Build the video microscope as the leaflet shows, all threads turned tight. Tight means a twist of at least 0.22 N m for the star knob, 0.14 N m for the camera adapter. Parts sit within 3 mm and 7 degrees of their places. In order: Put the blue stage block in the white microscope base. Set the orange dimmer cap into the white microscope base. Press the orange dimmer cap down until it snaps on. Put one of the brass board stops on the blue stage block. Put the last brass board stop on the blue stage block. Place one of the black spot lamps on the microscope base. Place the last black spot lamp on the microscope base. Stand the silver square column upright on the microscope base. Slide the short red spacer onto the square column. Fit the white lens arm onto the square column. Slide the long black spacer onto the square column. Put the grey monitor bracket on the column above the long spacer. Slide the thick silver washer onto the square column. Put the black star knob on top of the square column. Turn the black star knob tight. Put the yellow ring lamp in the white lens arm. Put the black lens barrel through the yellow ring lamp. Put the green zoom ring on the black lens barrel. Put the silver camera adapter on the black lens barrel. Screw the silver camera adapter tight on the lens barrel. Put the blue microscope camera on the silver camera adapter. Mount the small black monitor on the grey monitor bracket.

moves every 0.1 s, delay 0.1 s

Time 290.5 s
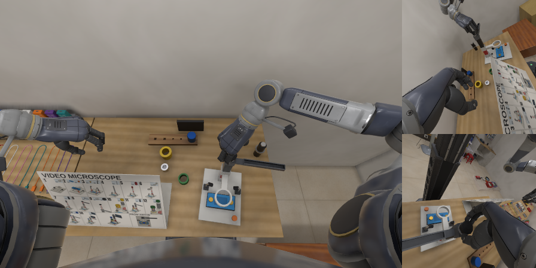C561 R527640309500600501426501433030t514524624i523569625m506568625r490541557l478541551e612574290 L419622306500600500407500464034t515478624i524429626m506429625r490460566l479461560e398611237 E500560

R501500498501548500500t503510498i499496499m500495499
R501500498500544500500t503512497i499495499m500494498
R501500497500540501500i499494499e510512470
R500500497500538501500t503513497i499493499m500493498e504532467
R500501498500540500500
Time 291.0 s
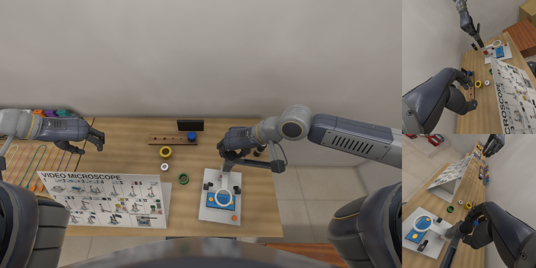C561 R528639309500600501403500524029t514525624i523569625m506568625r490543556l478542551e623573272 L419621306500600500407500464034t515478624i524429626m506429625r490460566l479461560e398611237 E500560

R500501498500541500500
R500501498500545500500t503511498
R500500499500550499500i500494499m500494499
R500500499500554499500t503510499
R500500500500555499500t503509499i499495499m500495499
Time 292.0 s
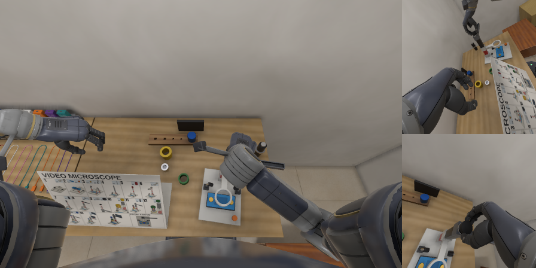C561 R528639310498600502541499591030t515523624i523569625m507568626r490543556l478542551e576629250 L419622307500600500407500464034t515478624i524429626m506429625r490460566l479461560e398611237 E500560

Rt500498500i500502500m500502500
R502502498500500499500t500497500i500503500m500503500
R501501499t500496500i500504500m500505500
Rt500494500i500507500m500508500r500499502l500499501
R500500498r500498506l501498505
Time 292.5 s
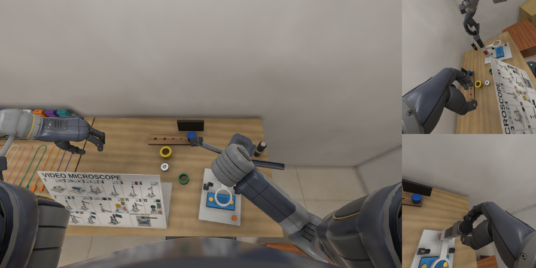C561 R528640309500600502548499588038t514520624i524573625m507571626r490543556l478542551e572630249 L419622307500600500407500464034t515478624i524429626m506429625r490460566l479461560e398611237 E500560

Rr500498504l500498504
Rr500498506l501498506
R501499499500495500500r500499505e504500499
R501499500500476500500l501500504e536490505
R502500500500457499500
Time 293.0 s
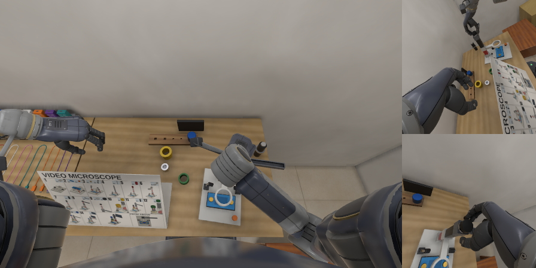C560 R528640309500600502547499588048t515515624i524578625m507578626r490540563l479539557e573630249 L419622307500600500407500464034t515478624i524429626m506429625r490460566l479461560e399611237 E500560

R503501498500449499500r500500501l500500501e579459509
R502500497499448500500
R501499497499447500500
R500499498500448500500
R499499499500452501500
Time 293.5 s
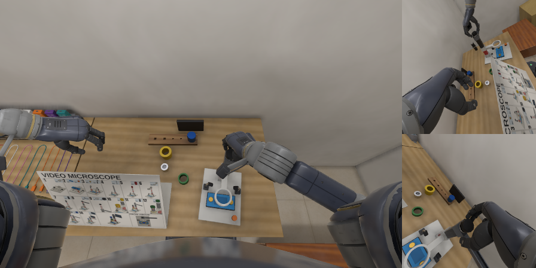C561 R528640309501600501458500591048t515515624i524578625m507578626r490540566l479539560e608608254 L419621307500600500407500464034t515478624i524429626m506429625r490460566l479461560e398611237 E500560

R499498499500455501500
R500498500500457501500
R501499501500459501500e507448536
R500498502501459501500
R499498501501457501500
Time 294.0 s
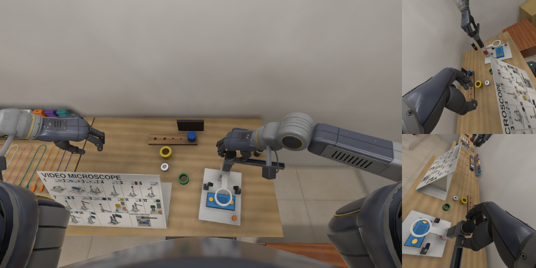C561 R528640309501600500404501529048t515515624i524578625m507578626r490540566l479539560e622575271 L419621307500600500407500464034t515478624i524429626m506429625r490460566l479461560e398611237 E500560

R499498499500455500500
R499499498500452500500
R499499499500450500500t500503500i500498500m500497500
R499500499500448500500t500505500i500495500m500494500e468499543
R500500499500449499500t500505500
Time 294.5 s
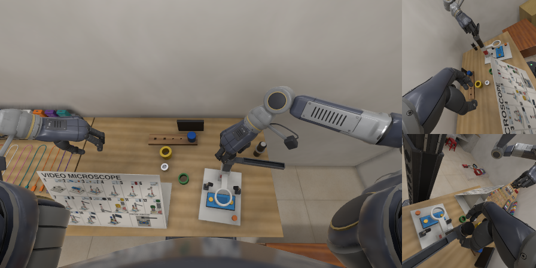C561 R528640309500600501416501446047t515516624i524578625m507577626r490540566l479539560e613575288 L419621306500600500407500464034t515478624i524429626m506429625r490460566l479461560e398611237 E500560

R500499499500466499500t500505500i500495500m500494500
R500499498500486500500t500504500i500495500
Rt500499500i500499500m500499500
Rt501507499i500497500m500496499l500500499
Rt501516496i499493498m499492497r500500497l500500498
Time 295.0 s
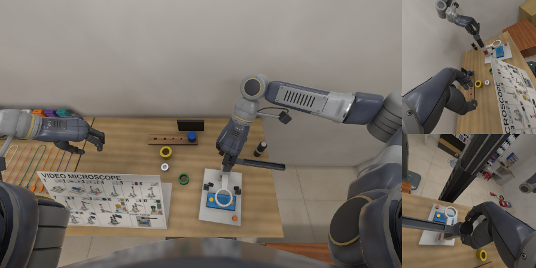C561 R528639309500600501453501412034t515521624i524571625m507570626r490540566l479539560e604574300 L419621306500600500407500464034t515478624i524429626m506429625r490460566l479461560e399611236 E500560

Rt502521495i499491498m499490496l501500497
R500500500500502500500t501516497i499494499r500500497
R500500499500514500500t501511498i500496499m500492498r500500497l501501497e510499491
R501500498500530500500t501509498m500493498
R502500498500538501500t501508499i500497500m500495499r500500497l500500498e527503469
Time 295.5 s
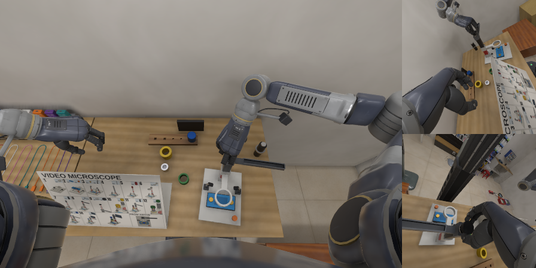C561 R528640309500600501446501416029t515524624i523568625m506568625r491540562l479539556e605574298 L419621306500600500407500464034t515478624i524429626m506429625r490460566l479461560e398611237 E500560

R502500498500539501500t501507499i499498500r499500497l500500498
R501500499500527501500l500500498
R500500499t502507499i500499500m500496499r500501498l500501498
Rt502505499i500500499m500497499
Rt502503499i500501500r500502500l500501500
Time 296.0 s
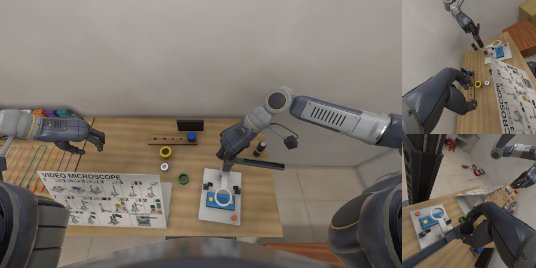C560 R527640309499600501411500455030t514523624i523568625m506569625r490540558l479540553e615575286 L419621306500600500407500464034t515478624i524429626m506429625r490460566l479461560e398611237 E500560

Rr499501501l500500501
R501500498501509500500t502507499i500498500m500495499r499500502l500500502
R502500498501530500500t502515497i499494499m500492498r500500501e515494478
R501499498500538500500t503523494i499490498m500488496r500501500l501500500
R501499497500524501500t504526492i499489497m499486495r500501498l500501498
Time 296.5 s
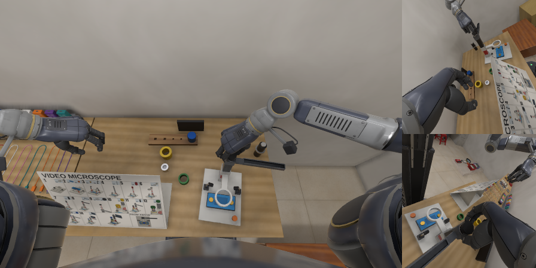C561 R528640309500600502404500473030t514524624i524569625m506568625r490541559l478541554e618574281 L419622306500600500407500464034t515478624i524429626m506429625r490460566l479461560e398611236 E500560

Rt504528491i499487497m499484494
Rt503522493i499490497m499487495r500501498l500501498
Rt503521494r500501498
Rt502520495i498492498m500489496
hold
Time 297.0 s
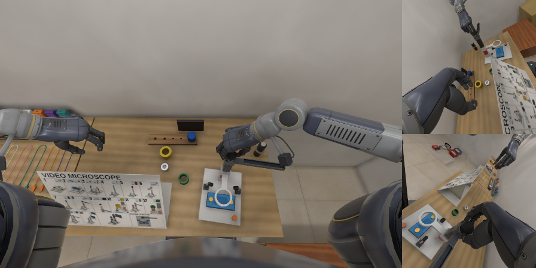C561 R528640309499600502400500494028t515525624i524568625m506568625r490543557l478542552e620573277 L419621307500600500407500464034t515478624i524429626m506429625r490460566l479461560e398611237 E500560

hold
R501500499500517500500
R501501499499534500500e507506479
R500500498500533500500t503525492i499489497m500487495e505518476
R500499498501519501500t503528490i498487496m500485494
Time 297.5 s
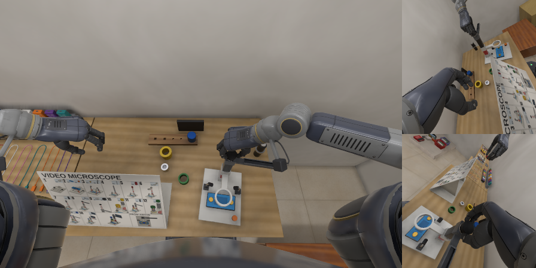C561 R528640309500600501401500511029t515525624i524568625m506568625r490543556l478542551e622574273 L419621306500600500407500464034t515478624i524429626m506429625r490460566l479461560e398611237 E500560

Rt504529490
Rt503523493i498490497m499487495
hold
Rt503526491i499488496m499486494
Rt503529490i499487496m500484494
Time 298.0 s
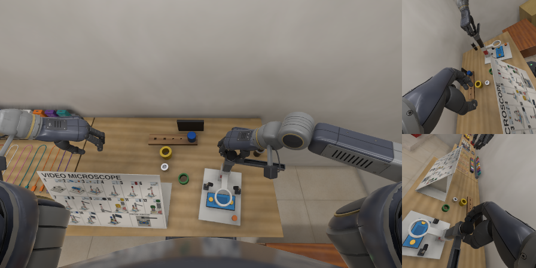C561 R528640309499600502406499534028t515525624i523568625m506568625r490543556l478542551e623578269 L419621307500600500407500464034t515478624i524429626m506429625r490460566l479461560e398611237 E500560

hold
R501500498499511500500i498487496
R500501498499528500500t502520494i498491498m500488496l500500499
R500500498500535500500t503523493i498490497m500487495
R501499499501524500500t504526492i498489497m500485495
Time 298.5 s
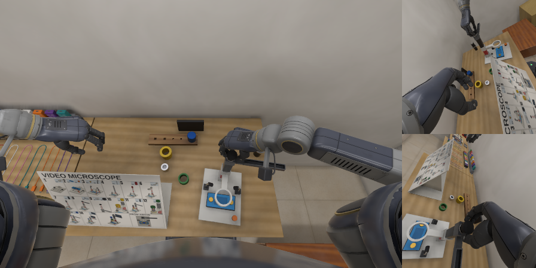C561 R528640309500600501414500551028t514525624i524568625m506568625r490543556l478542551e622583264 L419622306500600500407500464034t515478624i524429626m506429625r490460566l479461560e398611237 E500560

R501500500501510500500t505529490i498487496m499484494
R500500500500502500500m499484493
hold
hold
hold
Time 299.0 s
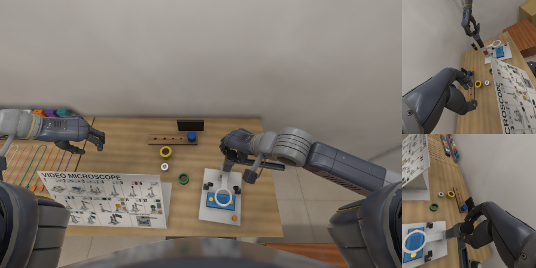C561 R528640309500600501427499569028t514525624i524568625m506568625r490543556l478542550e619592260 L419622307500600500407500464034t515478624i524429626m506429625r490460566l479461560e398611237 E500560

R501500497500522500500
R501500498500541500500
R500499499500533501500
hold
hold
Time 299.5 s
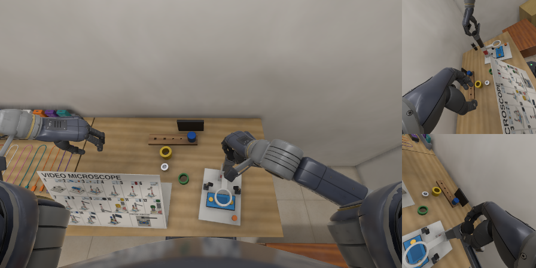C561 R527640309500600501456499590028t512525624i524567625m506569625r490543556l478542550e610607254 L419621306500600500407500464034t515478624i524429626m506429625r490460566l479461560e398611237 E500560

Rt509528490m499482493
hold
hold
hold
R502499498
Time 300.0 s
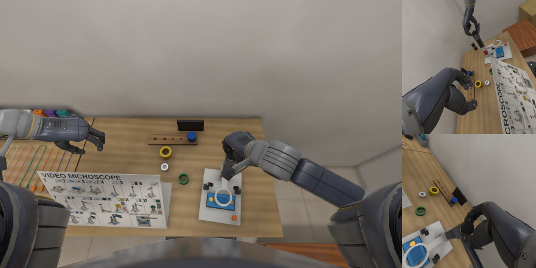C561 R528640309500600501460499592028t513525624i524567625m507569625r490543556l478542550e609607254 L419622307500600500407500464034t515478624i524429626m506429625r490460566l479461560e398611237 E500560

hold
hold
Rt509529490
hold
R501499498500509500500
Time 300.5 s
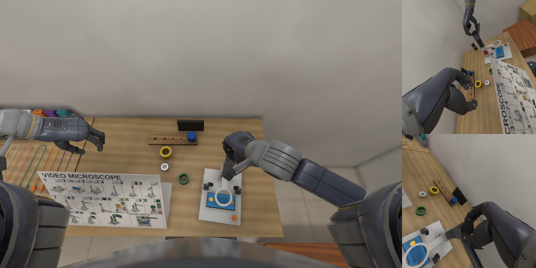C561 R528640309500600501460499592028t513525624i524567625m507569625r490543556l478542550e610607254 L419622307500600500407500464034t515478624i524429626m506429625r490460566l479461560e398611237 E500560

R501499499500524500500
R500499499500528500500
R500499498500517500500
hold
Rt510529490
